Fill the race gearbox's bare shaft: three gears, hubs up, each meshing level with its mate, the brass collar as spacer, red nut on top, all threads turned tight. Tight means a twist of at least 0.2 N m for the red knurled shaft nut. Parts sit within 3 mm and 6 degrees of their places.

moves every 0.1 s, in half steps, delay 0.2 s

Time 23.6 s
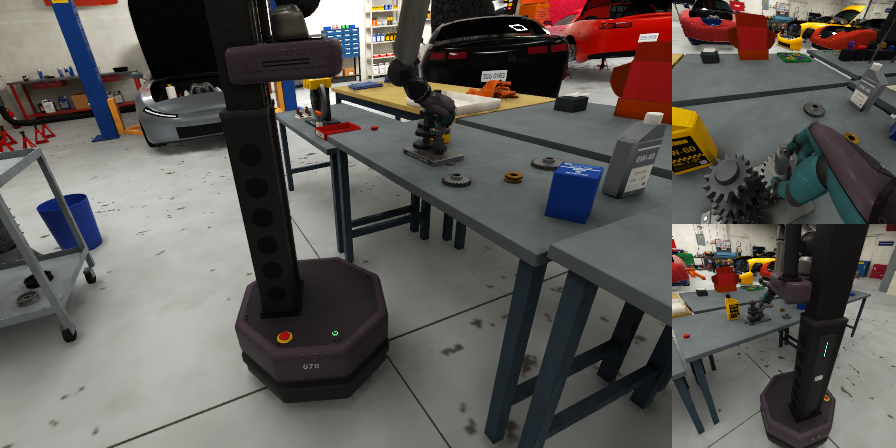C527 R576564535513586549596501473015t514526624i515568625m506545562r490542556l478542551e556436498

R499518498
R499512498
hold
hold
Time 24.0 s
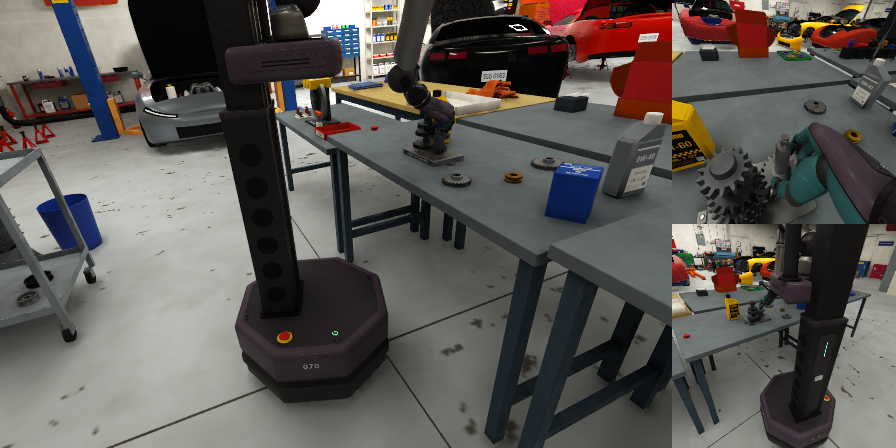C527 R576568535513586549596501473015t515526624i515568625m506545562r490542556l478542551e558440498

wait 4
Rt500510498i501491498
Rt499500500i500499500
R499498498t500498500i500502500
R497492499t500496500i500504500
R497470499t500494500i500506500m500499503r500499502l500499501
R497442499m500499507r500497503l501498505
R497406499t500497500m500498507r500499506l500499503
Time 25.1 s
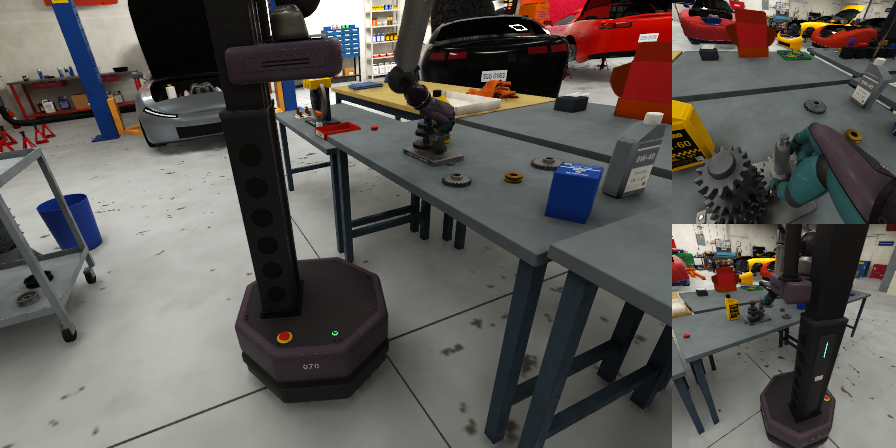C527 R576568534513586549596501473019t515523624i515570625m506545562r490542556l478542551e558440498

R498380497m500499507r500499504l501498505
R497364488500504500500m500500505r500500503l500499504
R495370473500512500500t500502500i500499500m500501504r500500505l501499504
R494410440500524500500t500501500r500500502l500500502
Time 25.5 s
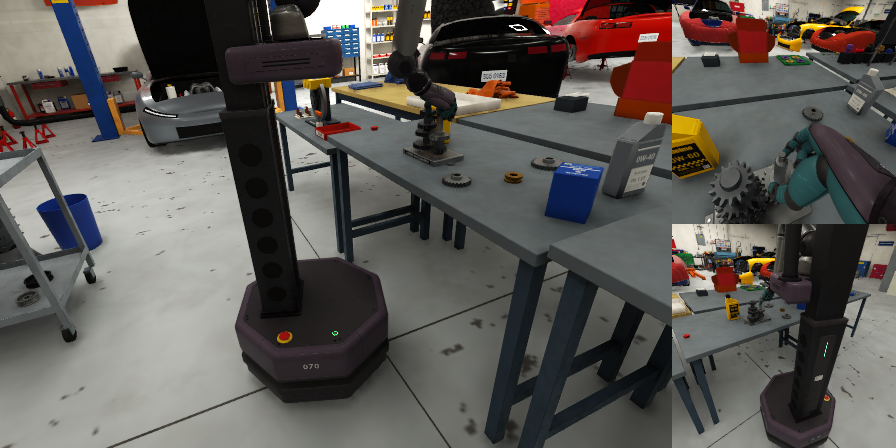C527 R576556534513586549596501472025t515519624i515575625m506543570r490540561l478540555e552427497

R492456411500538500500r500500502l500500501
R494496395500546500500r500500501l500500501
R496514394500550500500
R493532405499550498500
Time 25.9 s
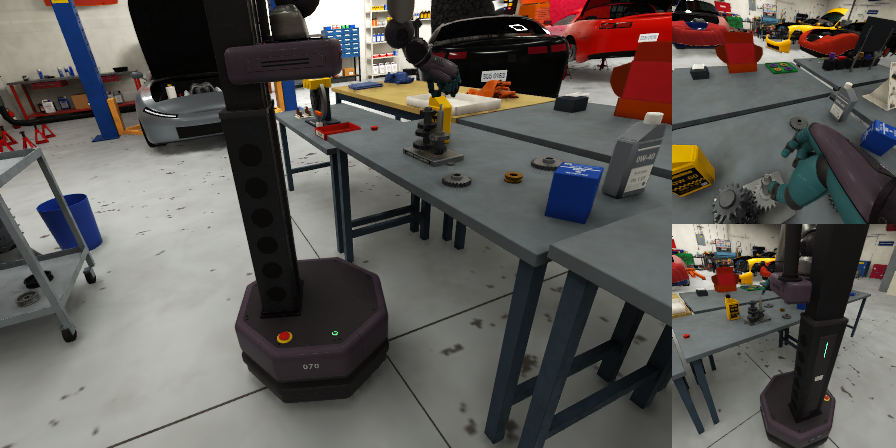C527 R575539527518586547593501462024t515520624i515574625m506543574r490540565l478539559e539410494

R490544415499552498500
R488558427499552498500
R491566435499552498500
R492570441500550500500
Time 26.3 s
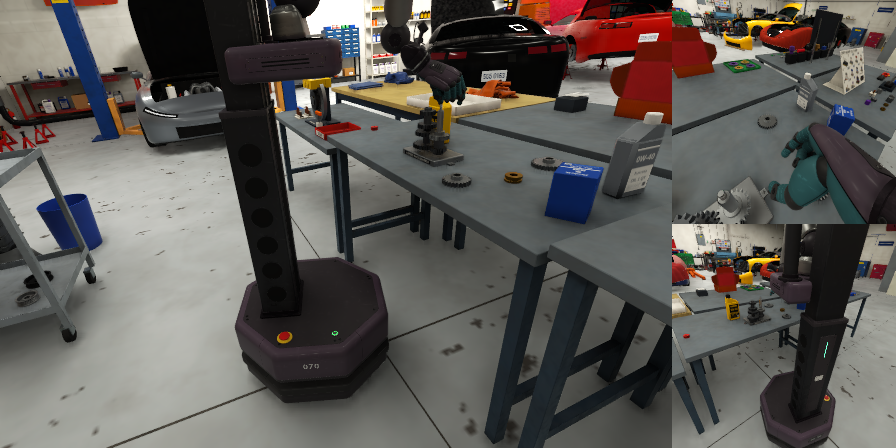C527 R575543510531586540578501437024t515520624i515574625m506544574r490540566l478539560e543414492

R493572443500550500500
R493572443500550500500
R493572443499552498500
R493572443499552498500
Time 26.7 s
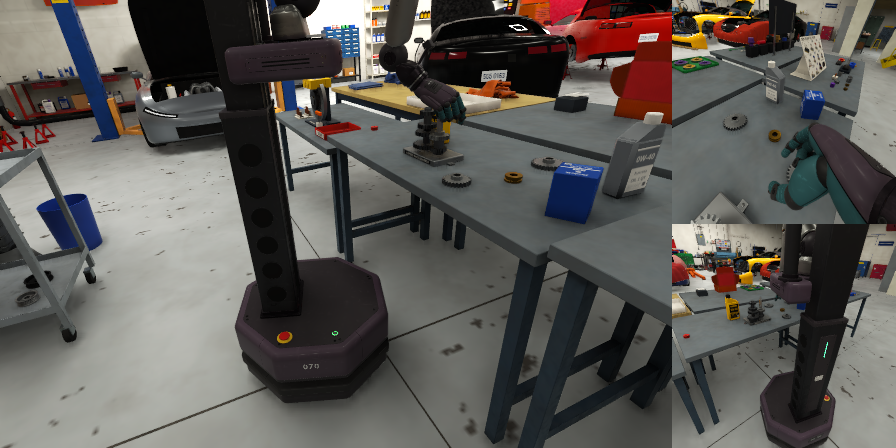C527 R575554500541586529557501418024t515520624i515574625m506544574r490540566l478539560e552426493

R496574444497550499500
R496578444498544501500
R495582447498536501500
R495576454500524500500
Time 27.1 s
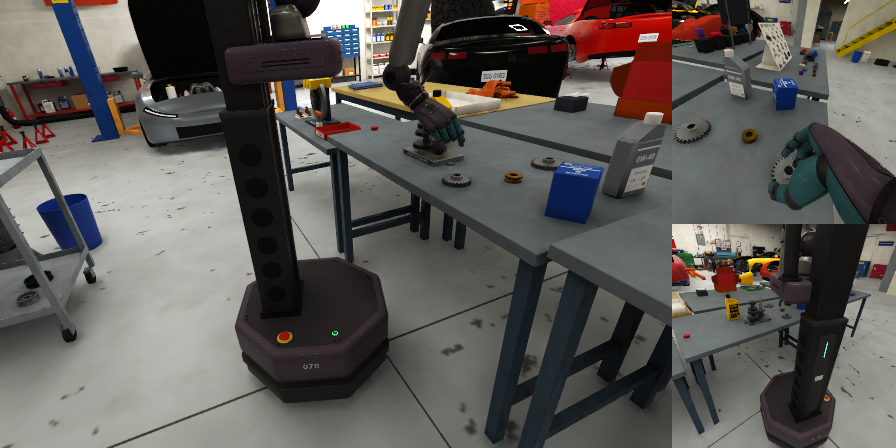C527 R574567490549586516530500405024t515520624i515574625m506544574r490540566l478539560e558440492

R497566464
R497542476500506500500
hold
hold
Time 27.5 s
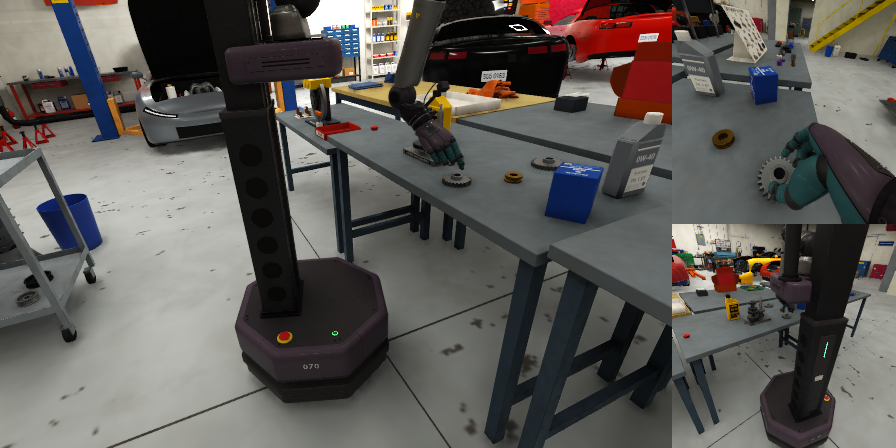C527 R574579482550586507514500401024t515520624i515574625m506544574r490540566l479539560e562453489

hold
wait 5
R499500503
hold
hold
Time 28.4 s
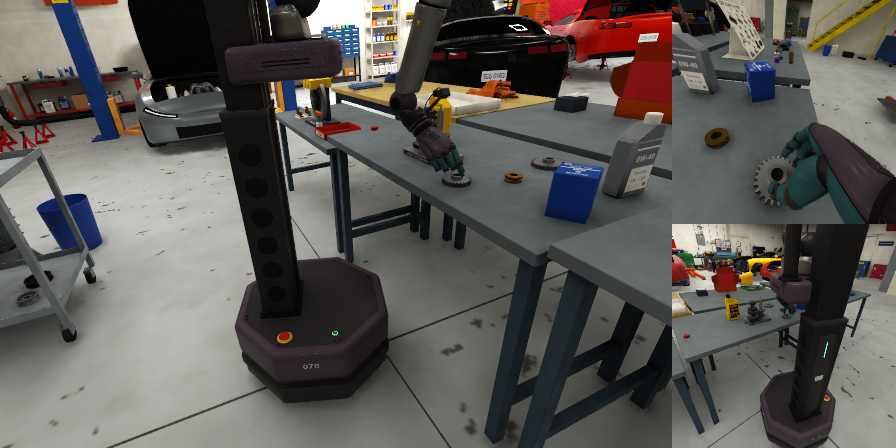C527 R574582480550586506513500401024t515520624i515574625m506544574r490540566l478539560e562456489

hold
R499498498
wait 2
R500508500
R500518504502500499500
R500524504
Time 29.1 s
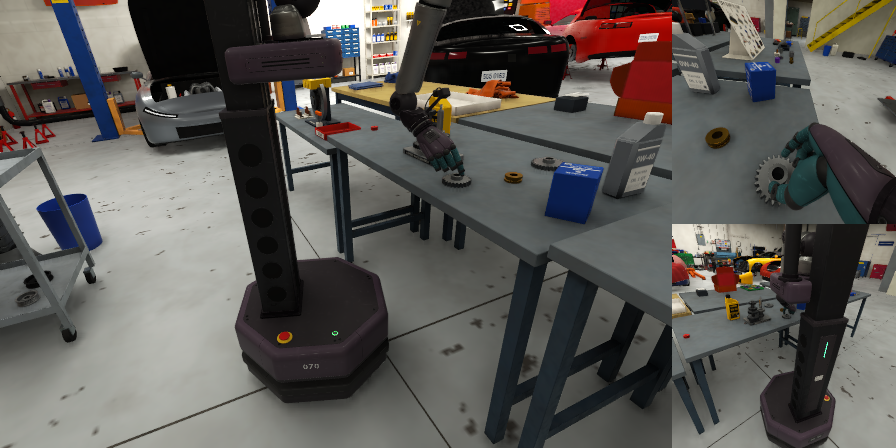C527 R574582481550586506513500401024t515520624i515574625m506544574r490540566l479539560e562456489

R499522503t500505500i500496500
R500516500
R500510500t500505500i500496500
Rt500504500i500496500
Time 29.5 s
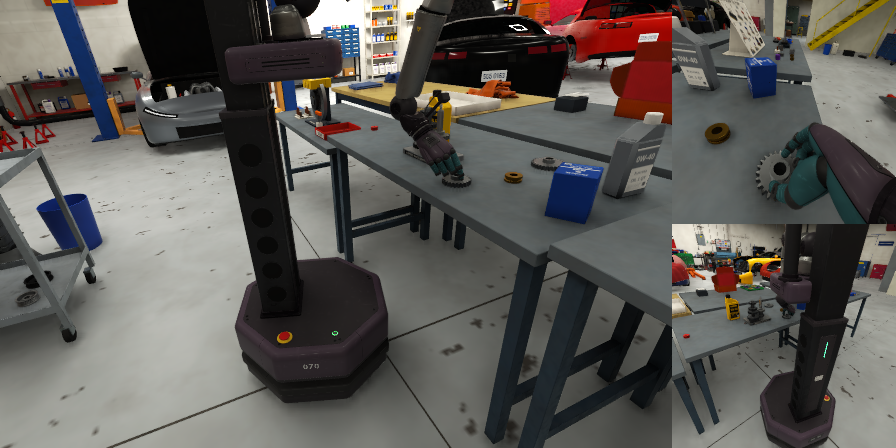C527 R574586481550586507513500401021t515522624i515572625m506544574r490540566l478539560e563459489

Rt499504500i500496500
Rt499504500i500501500
Rt499503499i500496499
Rt500512497i502487497m500500498r500500498l500500498
Rt501520494i503478494m500500497r500500497l501500497
Rt501524492i503476492m500500497
Rm500500497r500500497l501501497
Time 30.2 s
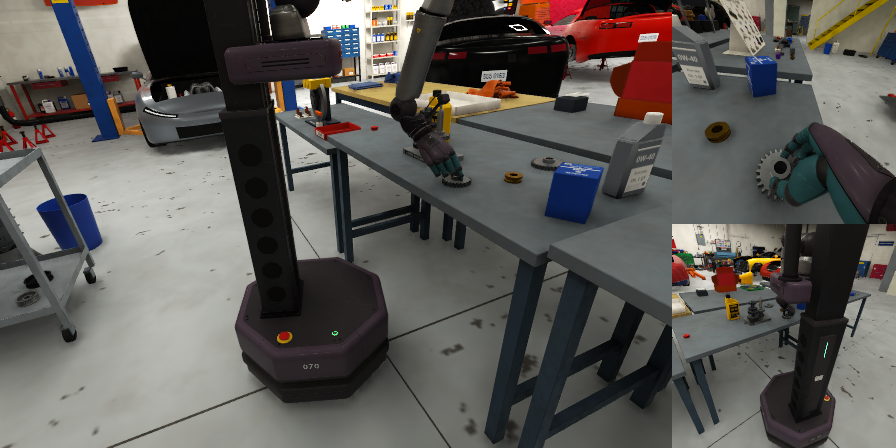C527 R574586482550586507513500401016t516526624i515569625m506544574r490540565l478539559e563460489

Rm500500497r500500497
Rm500500497l500500498
R497498499m500500497r500500497l500500498
R497488499
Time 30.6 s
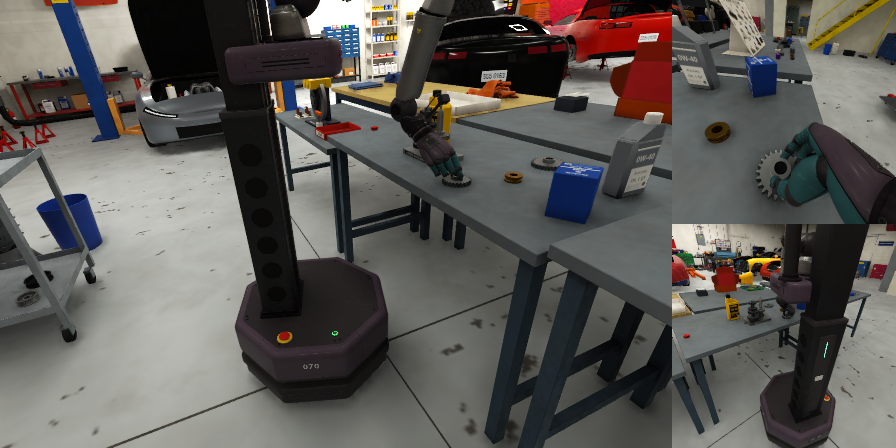C527 R574586482551586507513500401014t516527624i515568625m506544569r490540561l479540555e563460489

R497466499m500500497r500501497l500501498
R498436501t501521494i503480494m500500497l500501498
R500406512500492500500t503523493i504477493l500501498
R497382530500480500500t504523493m500501498r499501499
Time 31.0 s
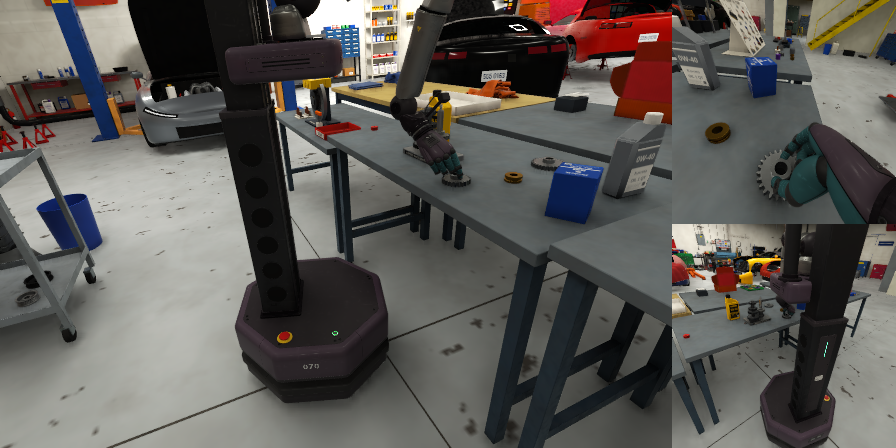C527 R574584482550586507513500401014t514527624i515568625m507544565r490540558l479540553e563459489

R498372550500468500500l500501499
R498370565500460500500r500501499
R500374573500454500500
R501376574500452500500t505523493r500502499
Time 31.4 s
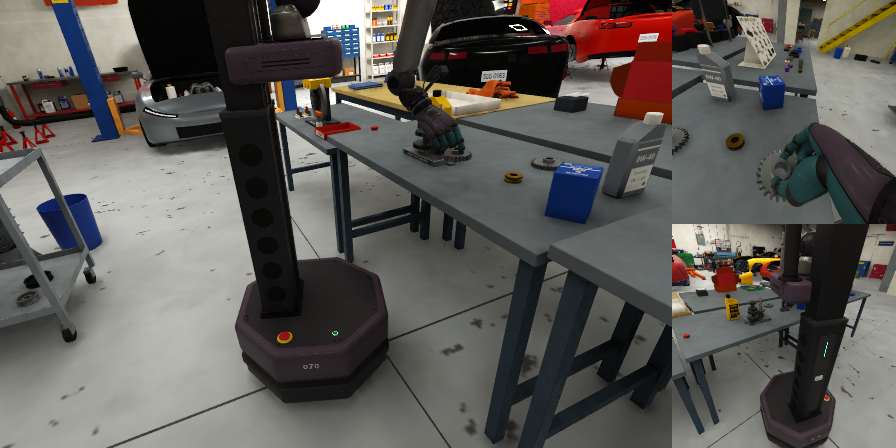C527 R574566487549586513524500403014t514527624i515568625m507545563r490541557l478542551e559442490

R503380578502452499500
R506390586502452499500
R504412598502452499500
R502440614499450498500
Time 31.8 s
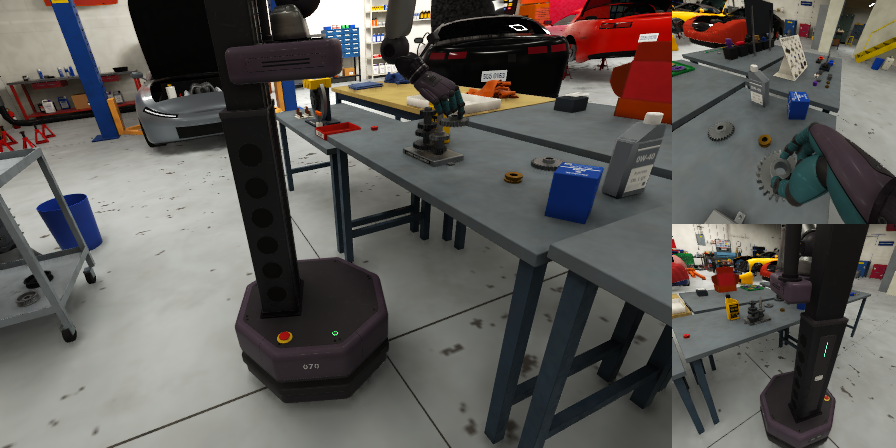C527 R575546500544586525549501413014t515527624i515568625m507545563r490543556l478542551e548420494

R499468623500454500500
R499490623500458500500
R499502609502468499500
R502506586502478499500
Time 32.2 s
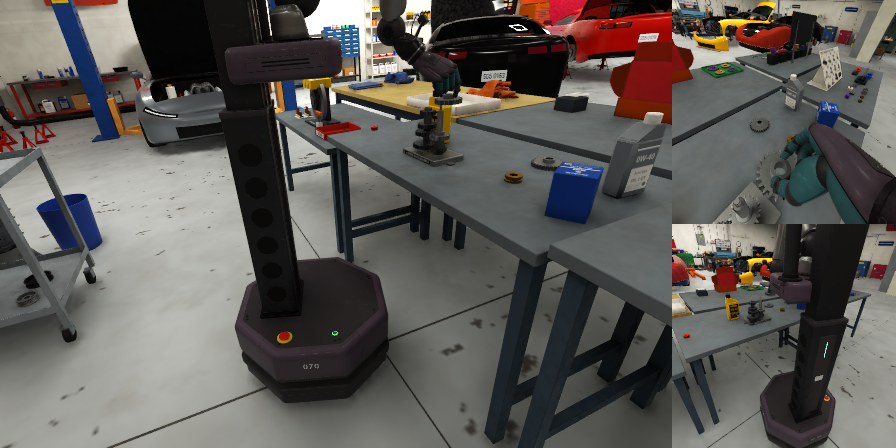C527 R575537519535586536571500429014t515527624i515568625m507545563r490543556l478542551e538409499

R500506557502488499500
R499500529
R496498509
hold
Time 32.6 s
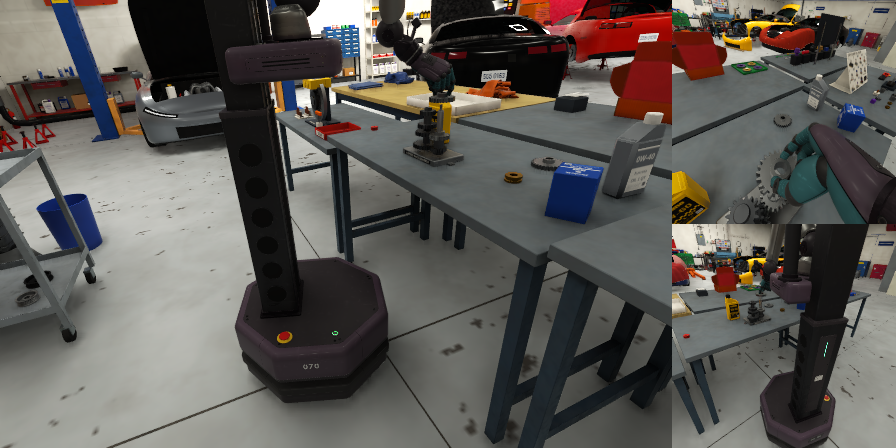C527 R575539534531586540579501439014t515527624i515568625m507545563r490543556l478542551e539411505

hold
hold
Rt505523492
hold
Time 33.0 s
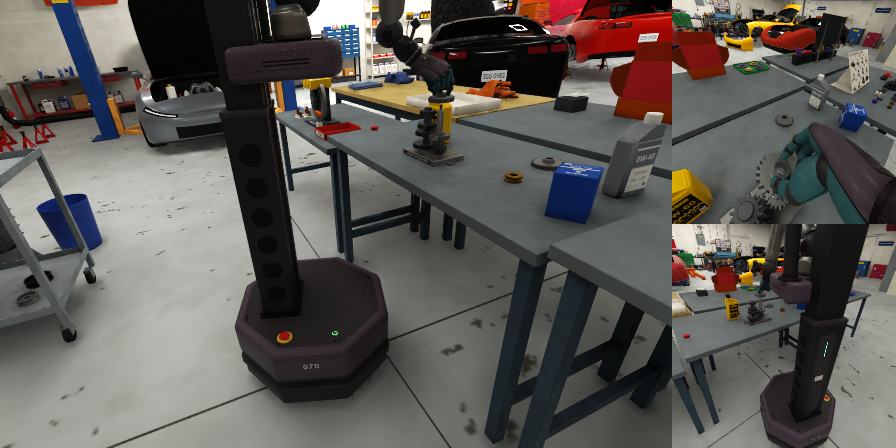C527 R575539535530586541579501439014t515527624i515568625m507545563r490543556l478542551e540411506

hold
hold
hold
hold
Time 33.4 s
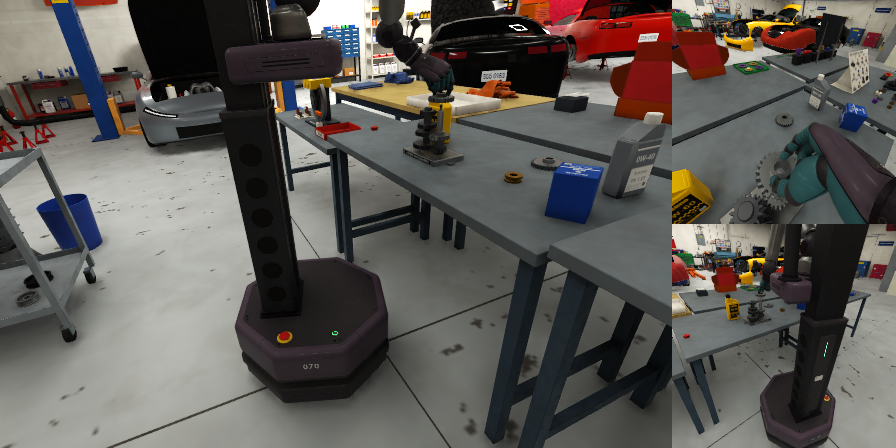C527 R575539535530586541579501439014t517527624i515568625m507545563r490543556l478542551e540411506

R498496497
hold
hold
R498506497497500499500
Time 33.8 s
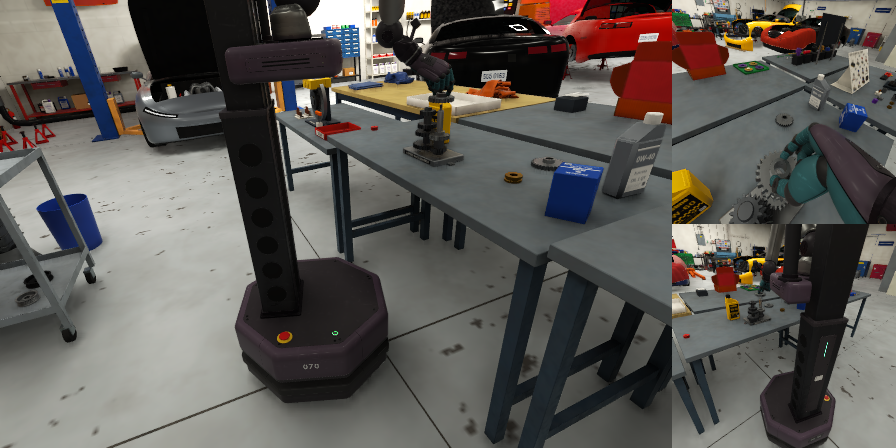C527 R575539535530586541579501439014t517527624i515568625m507545563r490543556l478542551e540411506

R498518497494500499500
R499528498
R499528498496500498500
R497524499
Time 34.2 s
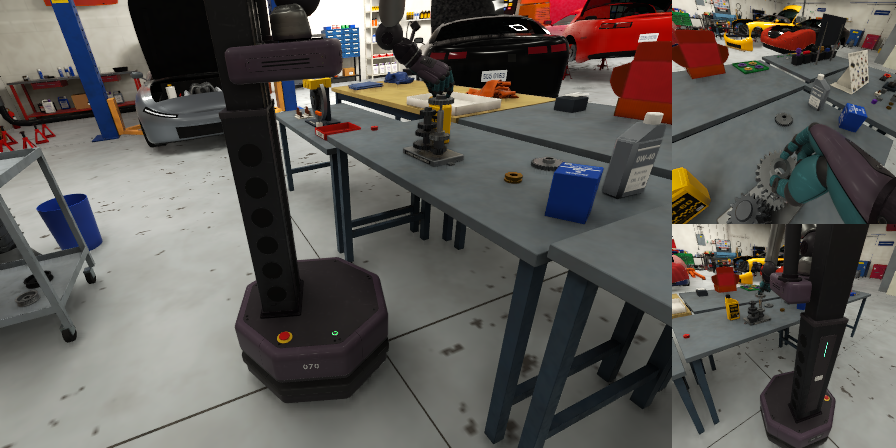C527 R575541534531587539579499439014t517527624i515568625m507545563r490543556l478542551e541413507

R496522498
R499530498t502522493
R498542497
R498552497
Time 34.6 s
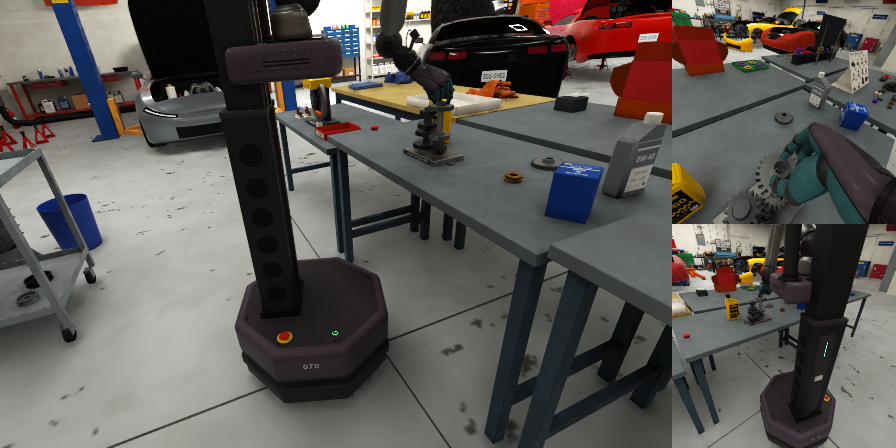C527 R575546534531587538579498439014t517527624i515568625m507545563r490543556l478542551e545418509

R498554497
R498544497
R498532497
R498524497
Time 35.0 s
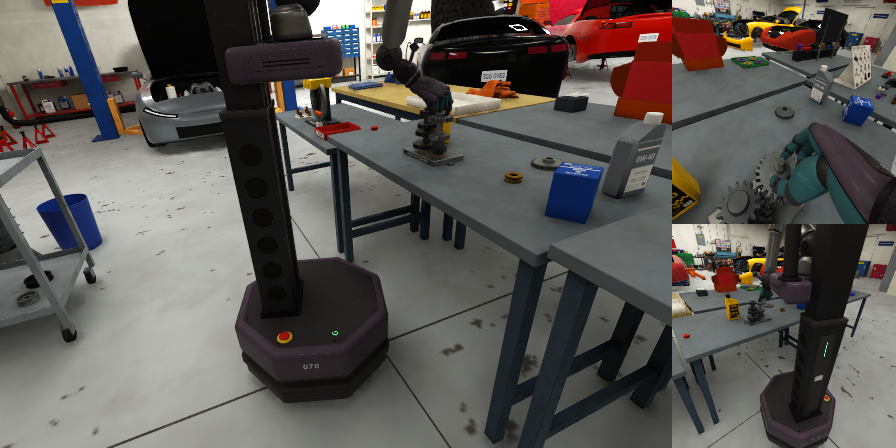C527 R575555534531587538579498439014t516527624i515568625m507545563r490543556l478542551e550427511

R498520497
R498520497
R498518497
hold
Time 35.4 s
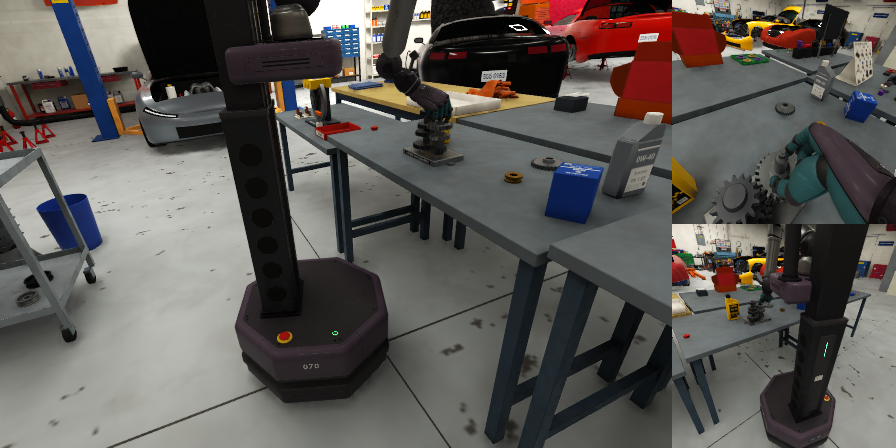C527 R575560534531587538579498439014t516527624i515568625m507545563r490543556l478542551e553433512

R498504497
hold
hold
hold
hold
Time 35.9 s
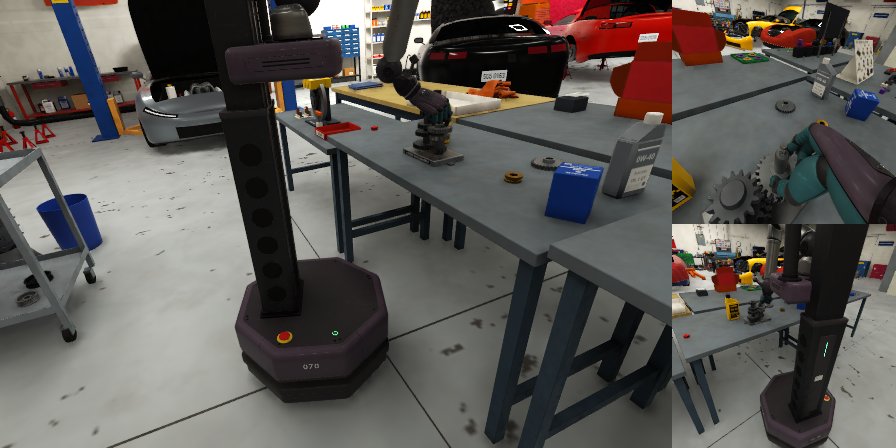C527 R575562534531587538579498439015t517526624i515568626m507545563r490543556l478542551e554436513

hold
Rt501512497i502488497
Rt499500500i500499500
R499494498t500498500i500502500
R497490499t500497500i500504500
R497472499t500493500i500508500m500499503r500499502l500499501
R497450499t499493500i500506500m500500506r500496503l500500503
R497418499t499496500i500503500m500500506r500499505l500499504
R500394496m500500506r500499504l501497504
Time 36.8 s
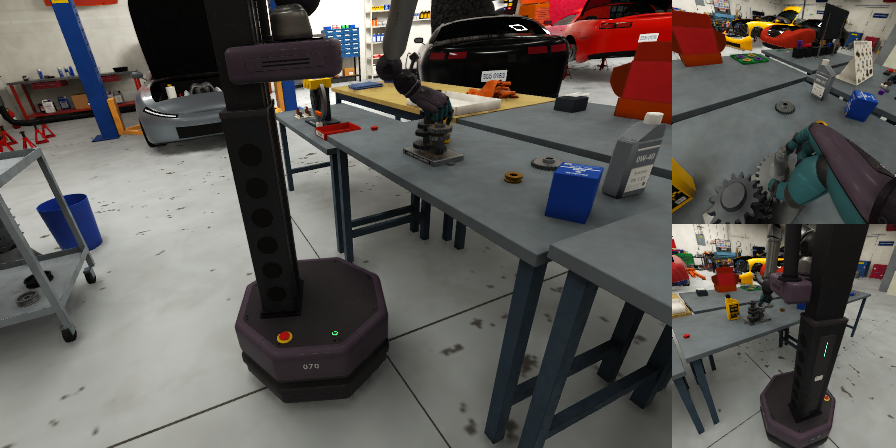C527 R575560534531587538579498439024t516520625i515574626m507544565r490542557l478541552e554434512

R511390477500506500500i500499500m500499505r500501505l501498505
R525406454500512500500t500495500i500505500m500499504r500499505
R544444426502522499500i500506500
R558480408502528499500r500500502l500500502
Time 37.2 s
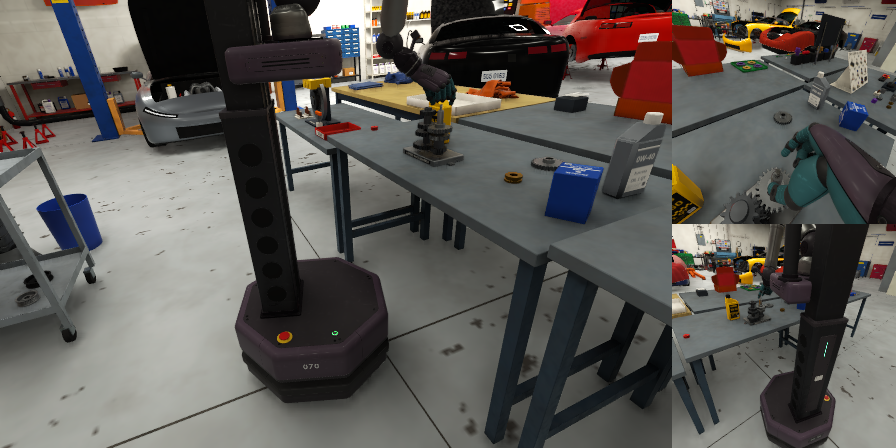C527 R576544533532587538578498438027t516518625i515575626m507543572r490541563l479539557e545418509

R565514396502534499500r500500501
R565538396502536499500
R560558399502538499500
R555572407502540499500m500500501
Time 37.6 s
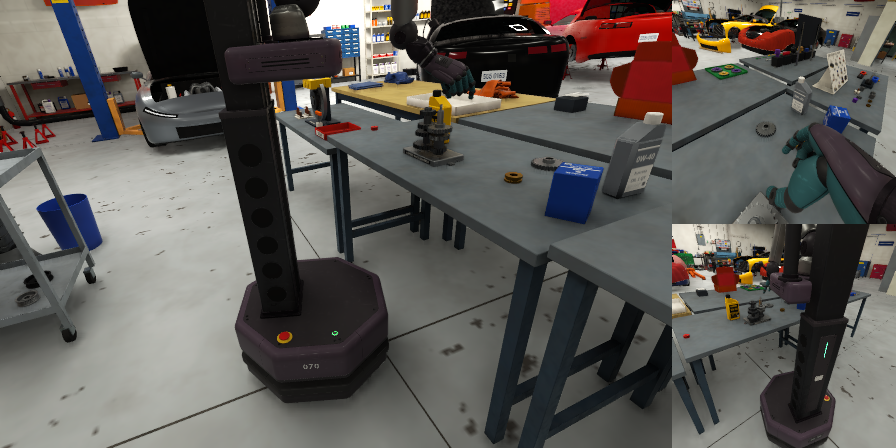C527 R586541518538587533568498426034t515513625i515581626m506543574r490540566l478539560e541412502

R553580411501542497500
R552584414502542496500
R551586415502542496500
R552586416503542498500
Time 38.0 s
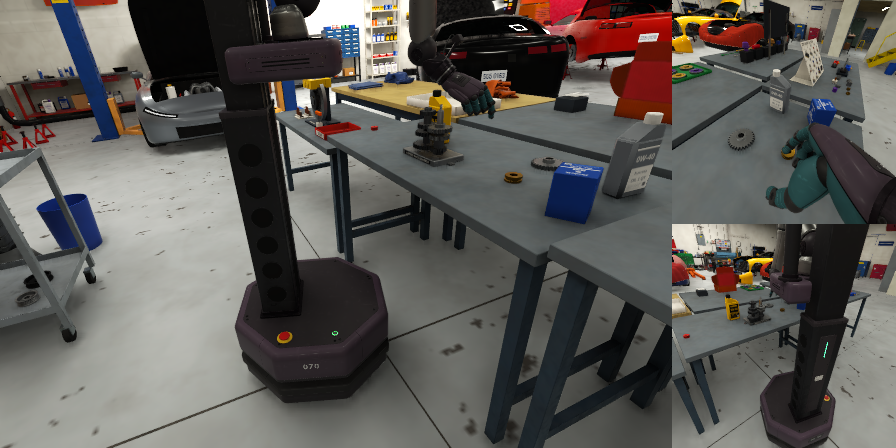C527 R596553503545586524549499413034t515513625i515581626m506543574r490540566l478539560e549422497

R550588417502540499500
R549588420502538499500
R542584431500530500500
R534576444500522500500
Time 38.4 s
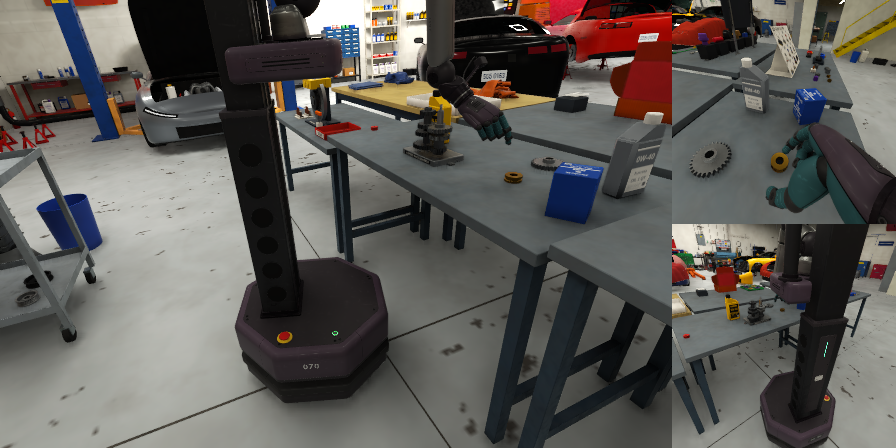C527 R605567489550585514528500404034t515513625i515581626m506543575r490540566l478539560e557437494

R524566459
R516554469499506498500
R510536482
hold
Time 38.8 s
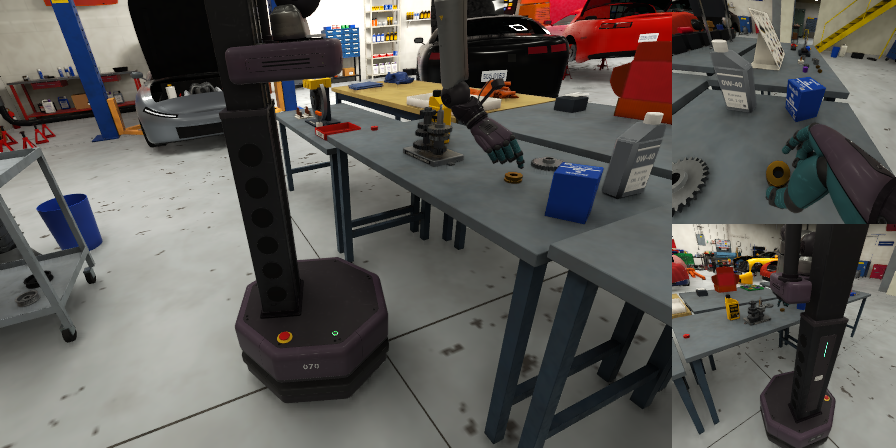C527 R611580479552585508516500401034t515513625i515581626m506543575r490540566l478539560e561451491

hold
hold
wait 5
R498498501
hold
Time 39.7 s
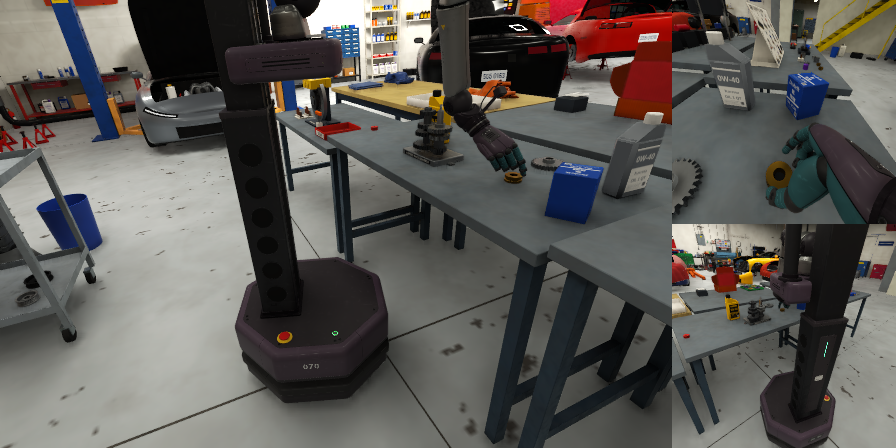C527 R612583478552585507515499401034t515513625i515581626m506543575r490540566l478539560e562456491

hold
R499508503503502501500
R498516504
R498524504
R497522502
R498520501
R498518501t500505500i500495500
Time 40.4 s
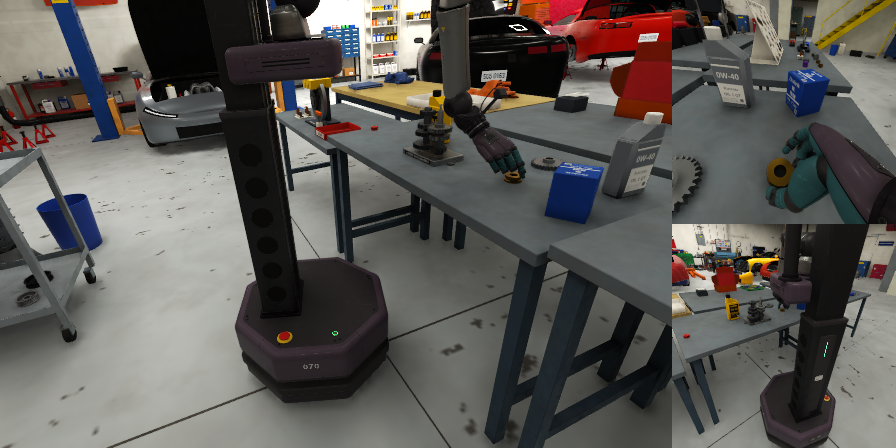C527 R612586478552585508514500401034t515513625i515581626m506543575r490540566l478539560e563458491

R499514498
Ri500495500
R499504498t500504500i500494500
Rt500504500i500499500
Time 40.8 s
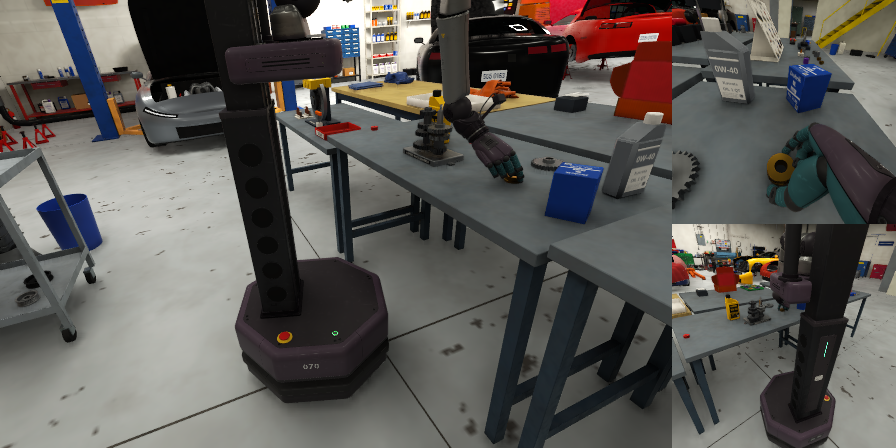C527 R612589479552585508514500401029t516516625i515578626m506543575r490540566l478539560e563461491

Rt500504500
Ri500495499
Rt500508498i501488498m500500497r500500498l501500498
Rt500514497i501482497r500500497
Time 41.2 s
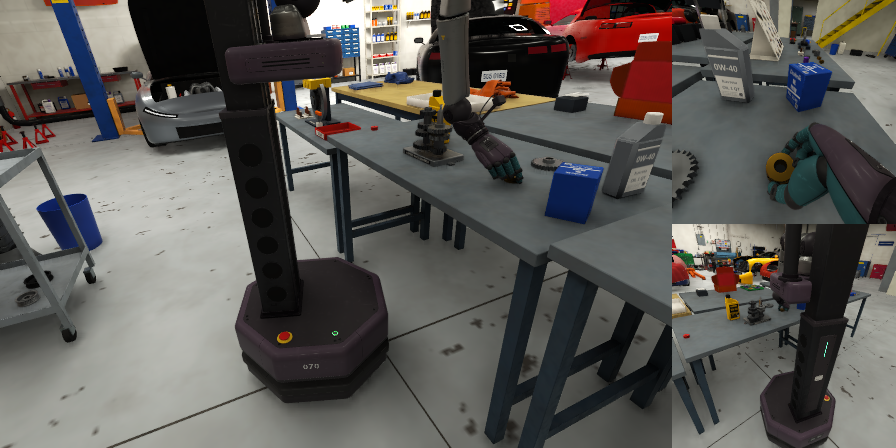C527 R612590479552585508514500401025t516519625i515576626m506543575r490540566l478539560e563461491

Rt501516497i502484497m500500497l501500497
R497498499t500512498i501489498m500500497r500500497l501500497
Rt500508499i501494499m500500497r500500497
Rm500500497r500500497l500500498
